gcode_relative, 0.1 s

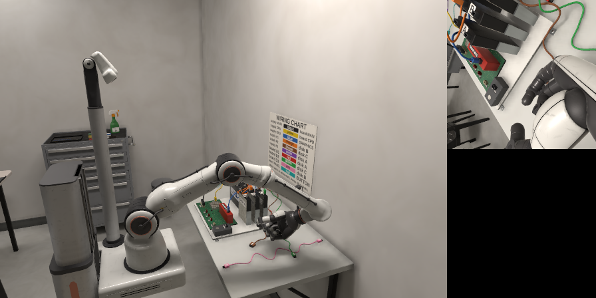R 541 44 126, -92 34 -19, 36 59 -72, 21, tips 24 37 155, 24 96 157, 9 62 105, -14 57 94, -30 55 85. Base. Camera 33 -931 814, 33 90 -29, 94 -34 -1

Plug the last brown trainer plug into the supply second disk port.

G91 G1 X0.6 Y-0.6 Z-2.9 A1.7 B-3.5 C3.7 S20.8
